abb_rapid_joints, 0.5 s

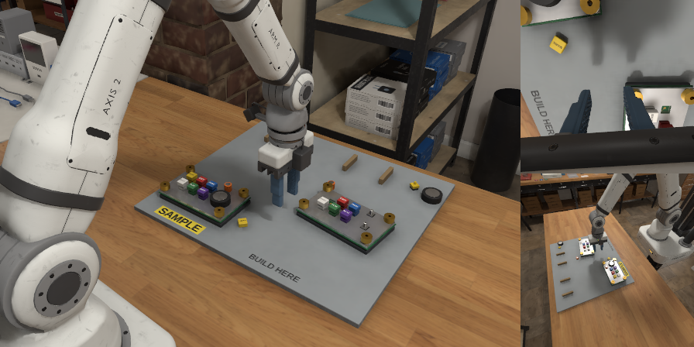R joints 0 30 115 0 34 -90, 537 0 930, 1 0 -100, 100 1 1, 38. Torso joints 539. Base. Camera -94 -450 1508, 64 52 -57, 63 -78 0
MoveAbsJ [-0.1,30.3,115.1,-0.5,34.4,-89.8], vmax, fine, tool0;
g_MoveTo 37.5;
Set_torso [539.3];
Set_base [0.0,0.0,0.0];

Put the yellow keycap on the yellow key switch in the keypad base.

MoveAbsJ [-7.0,27.9,125.8,0.0,26.2,-87.8], vmax, fine, tool0;
Set_base [0.1,0.0,0.0];
